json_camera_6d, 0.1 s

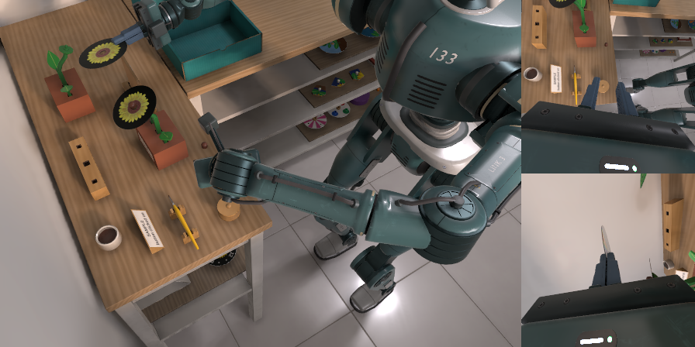R -345 -319 1057, -79 55 -27, 18 63 75, 1. L -73 -19 849, -16 -9 98, 97 -21 14, 30. Base. Camera 1755, 0 -57 -82
{"right": {"position": [-0.345, -0.319, 1.057], "rotation": [-0.589, -0.544, 0.598, 0.181, 0.632, 0.754], "gripper": 0.001}, "left": {"position": [-0.073, -0.019, 0.849], "rotation": [-0.189, -0.974, -0.121, 0.968, -0.206, 0.142], "gripper": 0.030}, "base": [0.000, 0.000, 0.000]}

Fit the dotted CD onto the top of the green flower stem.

{"right": {"position": [-0.385, -0.344, 1.082], "rotation": [-0.503, -0.643, 0.578, 0.176, 0.578, 0.797], "gripper": 0.000}, "left": {"position": [-0.073, -0.019, 0.849], "rotation": [-0.189, -0.975, -0.120, 0.968, -0.205, 0.142], "gripper": 0.030}, "base": [0.000, 0.000, 0.000]}
